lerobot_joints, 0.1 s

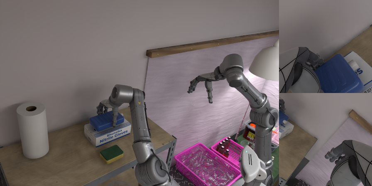R joints 166 33 -96 50 127 -107 53, 426 21 273, 0 0 -100, 100 0 0, 104, tips 9 -10 133, 25 112 135, 7 113 135, -11 113 131. L joints 133 67 -96 62 108 -87 22, 679 381 104, 0 0 -100, -100 1 0, 86, tips 10 0 134, 25 -103 136, 7 -103 135, -11 -103 131. Torso joints 929. Camera -140 947 805, 65 -60 -47, -63 -77 11
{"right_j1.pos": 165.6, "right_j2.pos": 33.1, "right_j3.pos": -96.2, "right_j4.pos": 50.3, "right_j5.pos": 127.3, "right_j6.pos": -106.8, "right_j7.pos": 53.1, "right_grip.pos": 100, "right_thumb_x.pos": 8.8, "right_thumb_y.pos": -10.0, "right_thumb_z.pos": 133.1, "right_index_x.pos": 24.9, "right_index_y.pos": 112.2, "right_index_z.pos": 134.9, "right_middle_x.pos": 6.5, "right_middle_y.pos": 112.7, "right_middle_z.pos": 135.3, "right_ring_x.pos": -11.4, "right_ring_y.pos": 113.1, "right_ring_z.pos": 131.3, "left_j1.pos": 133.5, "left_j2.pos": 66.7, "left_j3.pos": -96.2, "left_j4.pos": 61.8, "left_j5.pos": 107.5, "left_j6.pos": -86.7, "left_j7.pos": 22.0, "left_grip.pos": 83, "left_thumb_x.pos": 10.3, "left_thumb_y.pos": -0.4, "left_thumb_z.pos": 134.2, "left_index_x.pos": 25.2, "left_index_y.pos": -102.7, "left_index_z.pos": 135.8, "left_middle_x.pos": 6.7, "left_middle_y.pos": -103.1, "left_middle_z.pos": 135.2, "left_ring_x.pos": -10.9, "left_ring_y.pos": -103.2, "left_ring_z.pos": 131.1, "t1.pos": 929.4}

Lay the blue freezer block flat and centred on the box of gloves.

{"right_j1.pos": 165.7, "right_j2.pos": 33.1, "right_j3.pos": -96.2, "right_j4.pos": 50.3, "right_j5.pos": 127.3, "right_j6.pos": -106.8, "right_j7.pos": 53.2, "right_grip.pos": 100, "right_thumb_x.pos": 8.8, "right_thumb_y.pos": -9.9, "right_thumb_z.pos": 133.1, "right_index_x.pos": 24.9, "right_index_y.pos": 112.2, "right_index_z.pos": 134.9, "right_middle_x.pos": 6.5, "right_middle_y.pos": 112.7, "right_middle_z.pos": 135.4, "right_ring_x.pos": -11.4, "right_ring_y.pos": 113.0, "right_ring_z.pos": 131.4, "left_j1.pos": 132.9, "left_j2.pos": 67.2, "left_j3.pos": -96.1, "left_j4.pos": 64.6, "left_j5.pos": 107.1, "left_j6.pos": -85.5, "left_j7.pos": 24.1, "left_grip.pos": 69, "left_thumb_x.pos": 9.3, "left_thumb_y.pos": -30.4, "left_thumb_z.pos": 133.2, "left_index_x.pos": 24.6, "left_index_y.pos": -87.8, "left_index_z.pos": 136.8, "left_middle_x.pos": 6.2, "left_middle_y.pos": -92.8, "left_middle_z.pos": 135.1, "left_ring_x.pos": -11.0, "left_ring_y.pos": -97.4, "left_ring_z.pos": 131.3, "t1.pos": 929.5}
